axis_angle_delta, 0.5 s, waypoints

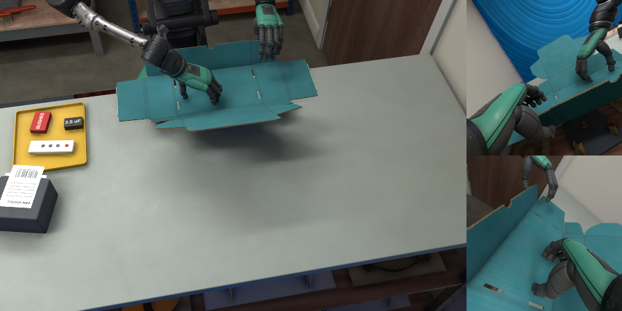R 537 -13 818, -4 -2 -100, 12 99 -3, 60, tips 15 9 125, 21 84 125, 4 84 125, -12 85 122, -28 87 109. L 441 191 849, 48 -21 -85, -87 0 -49, 56, tips 15 -13 124, 21 -84 125, 4 -84 125, -13 -84 122, -28 -87 109. Base. Camera 1480 -145 1885, -55 14 -82, 23 97 1

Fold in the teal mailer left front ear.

right position: -0.2 -0.2 -1.1; rotation: -0.82 0.57 0.02 1.9; gripper: 6.5; thumb: 0.0 0.0 0.0; index: 0.0 0.0 0.0; middle: 0.0 0.9 0.3; ring: 0.0 0.0 0.0; little: 0.0 0.1 0.0
left position: 0.2 3.1 -0.3; rotation: -0.01 -0.25 0.97 1.3; gripper: 6.0; thumb: 0.0 0.3 0.0; index: 0.0 0.0 0.0; ring: 0.0 0.0 0.0; little: 0.0 0.0 0.0
base: 0.0 0.0 0.0
